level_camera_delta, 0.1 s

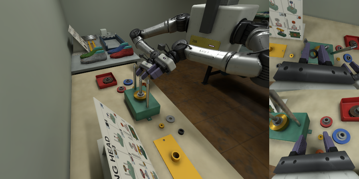R 21 460 782, -68 54 -49, -59 0 81, 52. L 76 316 550, -79 54 -29, -34 0 94, 27. Base. Camera 572, -2 60 80, 100 4 0

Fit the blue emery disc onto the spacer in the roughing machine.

R467514551501505499500 L468502523500500500473 B500500500
